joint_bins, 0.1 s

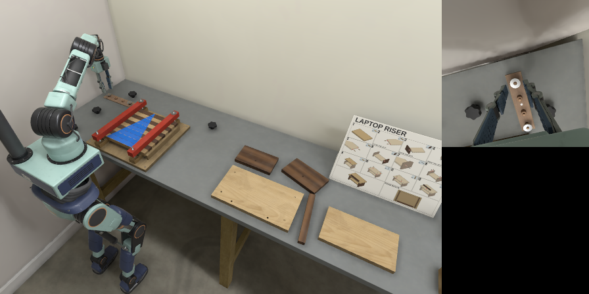R joints -21 66 32 51 -32 69 -42, 581 378 68, 0 -1 -100, 100 0 0, 42. Torso joints 403. Base. Camera -403 -927 991, 64 34 -68, 48 -87 2

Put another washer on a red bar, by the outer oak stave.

128 130 127 129 128 125 128 77 128 128 128 128
